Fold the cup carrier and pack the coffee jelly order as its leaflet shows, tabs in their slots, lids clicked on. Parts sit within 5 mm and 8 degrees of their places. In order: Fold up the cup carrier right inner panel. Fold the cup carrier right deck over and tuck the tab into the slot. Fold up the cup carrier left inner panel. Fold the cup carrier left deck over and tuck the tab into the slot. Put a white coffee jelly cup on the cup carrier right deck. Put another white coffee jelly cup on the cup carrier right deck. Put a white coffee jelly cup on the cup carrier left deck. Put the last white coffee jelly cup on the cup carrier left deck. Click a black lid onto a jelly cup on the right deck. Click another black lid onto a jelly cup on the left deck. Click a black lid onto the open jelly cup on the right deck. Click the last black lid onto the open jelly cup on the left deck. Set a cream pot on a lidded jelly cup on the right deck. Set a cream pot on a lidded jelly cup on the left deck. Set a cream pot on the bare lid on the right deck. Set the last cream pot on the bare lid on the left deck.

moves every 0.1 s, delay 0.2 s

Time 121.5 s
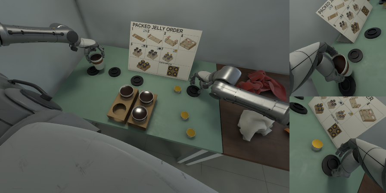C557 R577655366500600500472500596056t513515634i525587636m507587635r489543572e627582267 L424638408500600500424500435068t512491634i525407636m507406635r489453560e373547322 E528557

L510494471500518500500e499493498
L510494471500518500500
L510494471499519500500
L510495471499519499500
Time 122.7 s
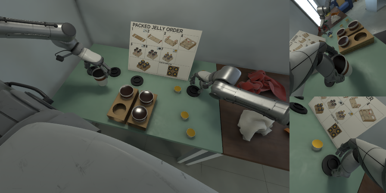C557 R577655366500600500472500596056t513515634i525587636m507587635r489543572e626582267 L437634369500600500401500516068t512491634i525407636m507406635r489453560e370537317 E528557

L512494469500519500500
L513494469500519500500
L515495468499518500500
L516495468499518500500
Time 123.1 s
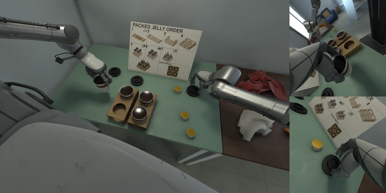C557 R577655366500600500472500596056t513515634i525587636m507587635r489543572e626582267 L442632356500600501410500543068t512491634i525407636m507406635r489453560e370536316 E528557

L517495467499518500500
L519494466500518500500
L523494466500518499500
L527495468500518499500e507527513
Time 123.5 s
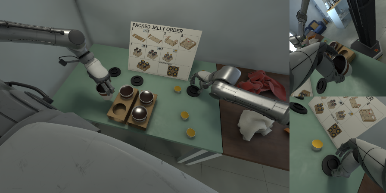C557 R577655366500600500472500596056t513515634i525587636m507587635r489543572e626582267 L449631344500600500423500563068t512491634i525407636m507406635r489453560e370538317 E528557

L530497472499516500500e509535518
L530500476499514500500e514539519
L523505483500510500500
L514510489500505499500
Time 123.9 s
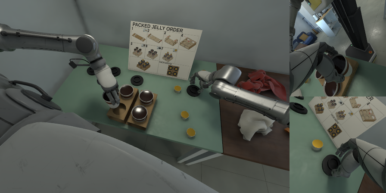C557 R577656366500600500472500596056t513515634i525587636m507587635r489543572e626582267 L462630331500600500443500583068t512491634i525407636m507406635r489453560e374552324 E528557

L506506493
hold
L500498498500500500500
hold
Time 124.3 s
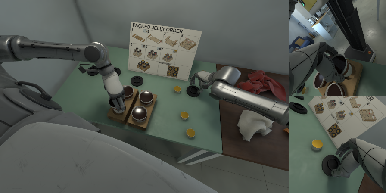C557 R577656366500600500472500596056t513515634i525587636m507587635r489543572e626582267 L465633328500600500447500585068t512491634i525407636m507406635r489453560e376559326 E528557

R501500499 L500499499t500490500i499505500m500506499
R500503499 L500503500t500488500
R499507498 L499508500t500488500i499506500
R499510498 L499514499t500488500
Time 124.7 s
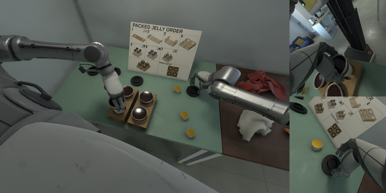C557 R577657366500600500472500596056t513515634i525587636m507587635r489543572e626583267 L465634328500600500447500585068t512491634i525407636m507406635r489453560e376559326 E528557

R500511499t500502500i500498500m500499500 L500518499t500488500
R501509499t501505500i500495500m500495500 L500519499t500488500
R501507499t501508500i500492500m500492500 L500518498t500488499
Rt502510500i500490500m500490500 L501514498t500488499
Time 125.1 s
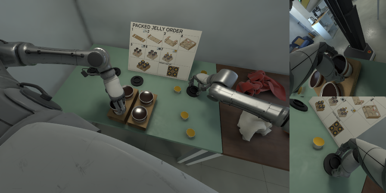C557 R576661366500600500472500596052t513517634i525585636m507585635r489543572e624586267 L465642328500600499447501585068t512491634i525407636m507406635r489453560e377565325 E528557

Rt500499500 L501511498t500488499
R501503498t500504499i500499499m500500499r500500499 L500507499t500488500
Rt500509498i500500499m500498498r500500497 L500504500t500491500i500504500m500505500
Rt501514498 Lt500497500i500501500m500502500
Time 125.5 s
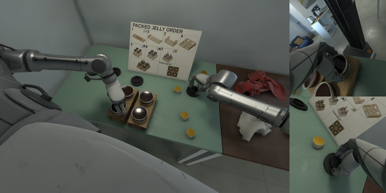C557 R577662367500600500472500596045t513518634i526579636m507579636r489543572e624586267 L465648328500600500447501585068t512491634i525407636m507406635r489453560e377569325 E528557

R500501498t501512499i499499500m500497500r500500497 Lt500501500i500499500m500499500
R498492498t501512499i499496500m500494500r500500497 L500499499
R493480497t500510499i499494500m500493499r500500497 Lt500501500i500499500m500499500
R481470493t500510498i500493499m500491498r500500497 Lt500501500i500499500m500499500
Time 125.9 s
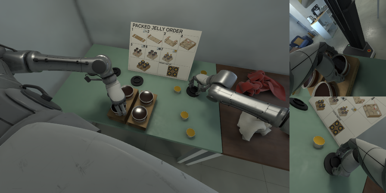C557 R576661366500600500472500596044t514522634i525581635m507582635r489543568e624586267 L465648329500600500447500585071t512492634i525406635m507405635r489453560e377570325 E528557

R468467488t500511498r500500497e501489506 L500496498t500503500i500497500m500497500
R458469486t500511498i500495499r500501497e496492510 L500488498t499506500i500494500m500494500r500501503
R453473485t500511498m499494498r500501497 L500480499r500501506
R452477485t500511498r500501497 L499477503500499500500m500497500
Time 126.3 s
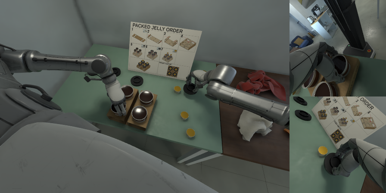C557 R566649363500600501472500596042t514521634i526579635m507579635r489544565e626582268 L465647328500600500447500585074t511494634i525404636m507403635r489453560e377569325 E528557

R451479484t500511498 L496478508500497500500r500501506
R450481483t500511499m500494499r500501498 L488484520500492500500r500502505
R450482483t500511499 L482491530500487500500t500499500i500501500m499502500r500502505
R449484483t500511499r499502499e476501522 L479497535500484500500t500497500r500501502
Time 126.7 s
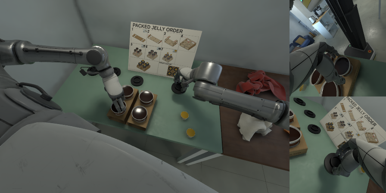C557 R542639356500600500472500596041t514522634i526579635m506579635r489545561e619583275 L462638333500600500443500582083t511499634i525400635m507399635r489455569e375559325 E528557

R449485484t500511498e473500523 L479501535500482501500t500493500i500504500m500504500r500500498
R449487483t500510497m500494498e468503523 L481502533500482501500t500499500i500502500m500502500r500500501
R450490483t500510498e466505521 L483502531501482500500t500499500r500500501
R453496484t500510498e466507518 L486503530501482500500t500494500i500503500m500504500r499500500
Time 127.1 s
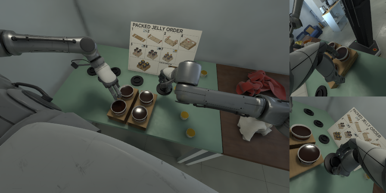C557 R523633350500600500472500596041t514522634i526579635m507579635r489547560e611584282 L455637347500600499426500567077t511495634i525402635m507402635r489456570e373553322 E528557

R459502486t500510498e468508514 L488503530501482500500t500498500m500503500r500500501
R473509491t499510498 L490503531501482500500t500501500i500501500m500501500
R487513495t499510499 L491502531501482501500t500497500i500503500m500503500r501500500
R496509497t499510499 L494502531501482501500t500500499i500501500m500501500r501500500
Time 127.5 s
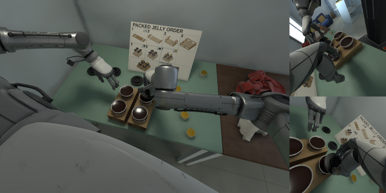C557 R504633344500600500472500596041t514522634i526578635m507579635r488547560e597587289 L449639361500600500410501544071t512492634i525405635m507405635r489456571e372551320 E528557

Rt499511498 L496503531501482500500t501497500i500505500m500505500r500500499
Rt500511498i499497500 L498503532501482500500t501496500i500505500m500504500r499500500
Rt500512498 L499503533501483500500i500502500m500503500
Rt500512498 L501503535501482500500t500499500i500501500e509512511
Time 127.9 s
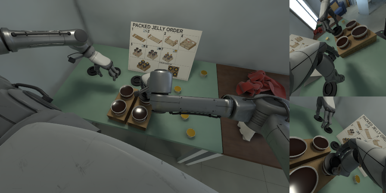C557 R502636343500600500472500596042t514521634i526579635m507579635r488547560e594590289 L446641377500600499401500515065t512490634i525409635m507409635r489456571e373554322 E528557

Rt499512498 L503504537501482500500t500498500i500503500m500503500
Rt499512498 L504507540501482501500i500501500m500501500
Rt499512498 L504512541501483501500t500493500i500503500m500503500r500500499
Rt499512498 L504518536501486500500t500498500r501500500
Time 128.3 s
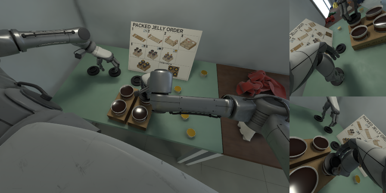C557 R502636343500600500472500596043t514521634i526580636m507580635r488547560e594590289 L446643392500600499400500491060t512488634i525411635m507411635r489456571e375558325 E528557

Rt499512498 L504523527502490500500t500498500i500502500m500502500
Rt499512498 L502524514502495501500t500501500r500500501
Rt499512498 L501519505502498501500t500501500
Rt499512498 L501510500
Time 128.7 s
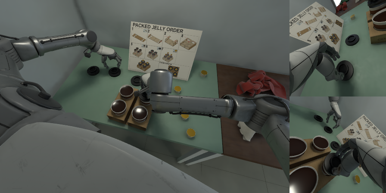C557 R502636343500600500472500596043t514521634i526580636m507580635r488547560e594590289 L447653406500600499404500472055t513484634i525413635m507413635r490456571e383570331 E528557

Rt499512498 L501502498501500500500
Rt499512498
Rt499512498 L501499498
Rt499512498
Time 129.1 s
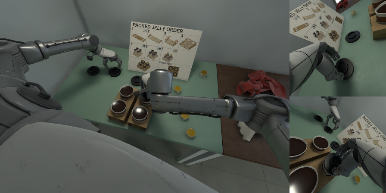C557 R502636343500600500472500596043t514521634i526580636m507580635r488547560e594590289 L447656407500600500404500472056t513485634i525413635m507413635r489456571e384572331 E528557

Rt499512498
R500500498t499512498 L501500498
R500503499t499512498 L500503498
R500506499t499512498 L500507498
R500508499t499512498 L500510498
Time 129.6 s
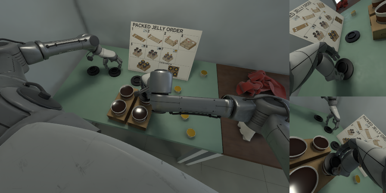C557 R502636343500600500472500596043t514521634i526580636m507580635r488547560e594590289 L447656407500600500404500472056t513485634i525413635m507413635r489456571e384573331 E528557

R500507499t499512498 L500510499t501497500i500503500m500504500
R501506499t499512498 L501508499t501493500i500507500m500507500
R501505499t498512498 L501504499t502490500i500510500m500510500
R501506499t498512498 L500502498t502489500i500511500m500511500
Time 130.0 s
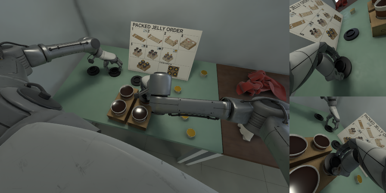C557 R501640343500600500472500596043t514521634i526580636m507580635r488547560e593592288 L447661407500600500404500472053t513484634i525415636m507415635r489456571e385575331 E528557

R500510499t498512498 Lt500498500i500500499m500500499
R500513499t498512498 Lt500493499i500498500m500501499r500500498
R501515499t501513498i500495499m500495499 Lt501488498i500500499m500503498r500500497
R501516498t501513498 Lt500490498i500503500r500500497
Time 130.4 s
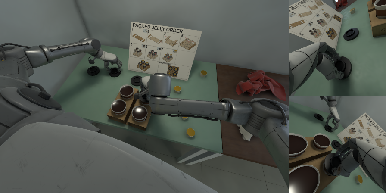C557 R501641345500600501472499596043t513519634i525579635m507579635r488547560e593593289 L447661408500600501404500472045t513481634i525420635m507419635r489456571e385577332 E528557

R501514498t501513498 L500501500t501488498i499507499m500508498r500500497
R501511498t501513498 L500497500t500489498r500500497
R501506498t501513498 L500492500t500489498r500500497
R501501498t501513498 L500487500t500489498i500505499r500499497
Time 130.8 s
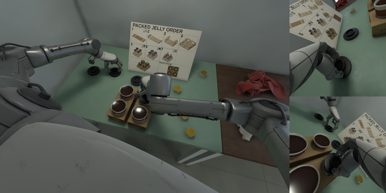C557 R501641345500600500472500596044t513519634i525579635m507579635r488547560e593593289 L447661407500600500404500472043t514479634i525421635m507420635r489456567e385577332 E528557

R501497497t501513498e501495502 L500485499t500489498r500499497
R500493497t501513498m500495499 L501487498t500489498m500506499r500499497
R500492498t501512499m500494499 L501491498t500489498r500499497
Rt501512498i499495499 Lt500489499
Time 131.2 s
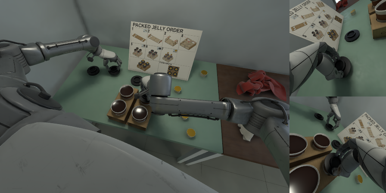C557 R502640343500600500472500596043t514520634i526579635m507580635r488547560e593592288 L447657407500600500404500472041t514479634i526422635m507421635r489455564e384574330 E528557

Rt501512498 Lt500489498r500499498
Rt501512498 Lt500489498r500499499
Rt501512498 Lt500489498r500499499
Rt501512498 Lt500490498
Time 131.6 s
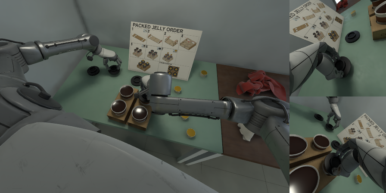C557 R501639343500600500472500596043t514520634i526579635m507580635r488547560e593591288 L447656407500600500404500472041t514478634i526422635m507421635r489454561e384573330 E528557

Rt501512498m500493498 L501497497t500490498
R501500499t501512498 L503491492500502500500t500490498e499493501
R501503499t501512498 L507484484500504500500t500490498
R501504498t501512498 L513478474500508500500t500490498
R501503498t501509499i499496500m500495499 L518476464500512500500t500490498
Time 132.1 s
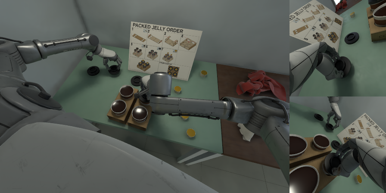C557 R502640343500600500472500596043t514520634i526579635m507580635r488547560e593592288 L449653404500600500403500475041t514478634i526422635m507421635r489453560e382569330 E528557

Rt500503500i500499500m500498500 L519476460499516500500t500490498
Rt500499500i500501500m500501500 L520477459499518499500t499490498
R501499499 L520479461499518499500t499490498
Rt500499500i500501500m500501500 L519480462499518500500t499490498
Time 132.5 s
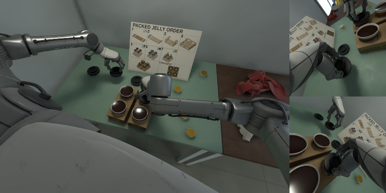C557 R502641344500600500472500596044t513520634i526580636m507580636r488547560e593592288 L455644390500600501400500493041t514478634i526422635m507421635r489453560e379563328 E528557

Ri500501500m500501500 L519481462499519500500t499490498
R500498499t500497500i500503500m500503500 L520482461499519500500t499490498
R502491498t499496500i500504500m500504500 L520483460499518500500t499490498
R505484498t500497500 L520486458499518500500t499490498e504499505
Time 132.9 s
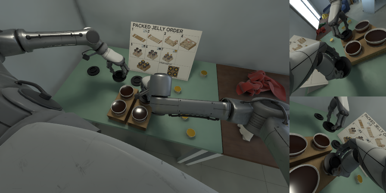C557 R502640344500600500472500596048t513518634i526582635m507582635r488547560e593592288 L465635372500600501403500524041t514478634i526422635m507421635r489453560e377558327 E528557

R515478497t500499500r500498504 L520492460499515500500t499490498e505501506
R526474496t500501500r500499505 L518500466499512499500t499490498
R533473496r501499506 L512508477499507499500t499490498
R533474496r501499506 L506512488499503500500t499490498
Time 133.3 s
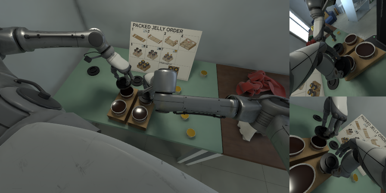C557 R508632343500600500472500596054t513515634i526585635m507585635r489545563e600587287 L473632356500600500411500545041t514478634i526422635m507421635r489453560e379557329 E528557

R526479497r500499505 L502509495t499490498
R518485498r500498504 Lt499490498
R509491498r500499503 Lt499490498
Lt499489498
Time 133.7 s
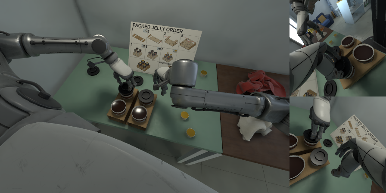C557 R519623342500600500472500596053t513516634i526585635m507586635r489544570e609581284 L474636353500600499412500547042t514479634i526422635m507421635r489453560e379561329 E528557

Lt499489498
Lt499488498
Lt499488498
L501499498t499488498
L501500498t499488499
L501503498t499488499
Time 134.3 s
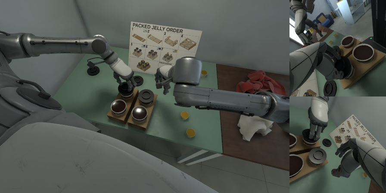C557 R520622342500600500472500596053t513516634i526585635m507586635r489543571e610581284 L474636353500600499412500547043t514480634i526421635m507420636r489453560e379561329 E528557

L501507498t499488498
L500509498t499488498
L500508499t500487498
L500506499t500487498
